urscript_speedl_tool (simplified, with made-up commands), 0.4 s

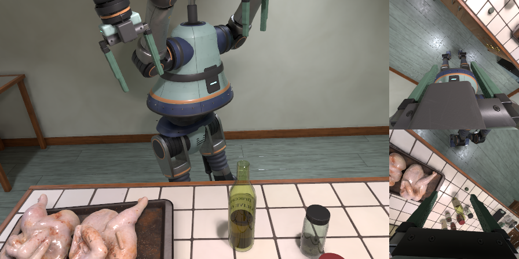R -134 231 661, 20 97 12, 85 -23 47, 80. L 179 204 980, 0 100 0, -73 0 -69, 80. Camera 1539, -3 49 87, 100 6 0

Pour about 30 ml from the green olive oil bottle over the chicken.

right: speedl(in_tool([-0.048, 0.025, 0.096, -0.49, 0.01, 0.54]), a=5)
right: rq_move(0)
left: speedl(in_tool([0.000, 0.000, 0.000, 0.00, 0.00, 0.00]), a=5)
left: rq_move(0)
